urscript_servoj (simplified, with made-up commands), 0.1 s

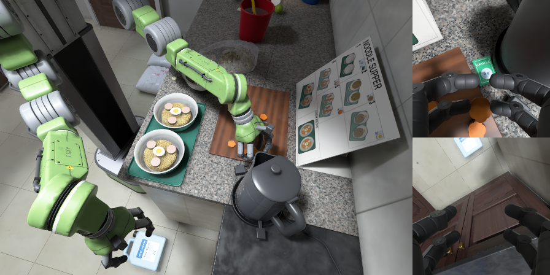R joints 28 -1 76 39 134 132 31, 534 -425 914, 16 -5 -99, 28 96 0, 59, tips 18 -38 147, 18 37 147, -18 37 147, -18 -37 147. L joints -20 25 48 24 15 -71 116, 742 -31 874, 58 -15 -80, -25 -97 0, 10, tips 18 16 128, 18 -10 127, -18 -20 130, -18 19 130. Torso joints 660. Base. Camera 714 -385 1488, -23 46 -86, 89 45 1
right: servoj([0.4824, -0.0142, 1.3284, 0.6832, 2.3324, 2.3076, 0.5342])
right: rq_move(136)
right: set_thumb([0.018, -0.038, 0.147])
right: set_index([0.018, 0.037, 0.147])
right: set_middle([-0.018, 0.037, 0.147])
right: set_ring([-0.018, -0.037, 0.147])
left: servoj([-0.3552, 0.4280, 0.8417, 0.4173, 0.2679, -1.2312, 2.0316])
left: rq_move(235)
left: set_thumb([0.018, 0.016, 0.128])
left: set_index([0.018, -0.010, 0.127])
left: set_middle([-0.018, -0.020, 0.130])
left: set_ring([-0.018, 0.019, 0.130])
set_torso([0.660])
set_base([0.000, 0.000, 0.0000])

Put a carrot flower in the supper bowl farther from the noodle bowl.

right: servoj([0.4815, -0.0142, 1.3276, 0.6840, 2.3327, 2.3061, 0.5358])
right: rq_move(134)
right: set_index([0.018, 0.038, 0.147])
right: set_middle([-0.018, 0.038, 0.147])
right: set_ring([-0.018, -0.038, 0.147])
left: servoj([-0.4334, 0.2262, 1.0222, 0.5117, 0.2575, -1.3188, 2.1217])
left: rq_move(225)
left: set_thumb([0.018, 0.017, 0.131])
left: set_index([0.018, -0.017, 0.131])
left: set_middle([-0.018, -0.017, 0.131])
left: set_ring([-0.018, 0.017, 0.131])
set_base([0.000, 0.000, 0.0002])
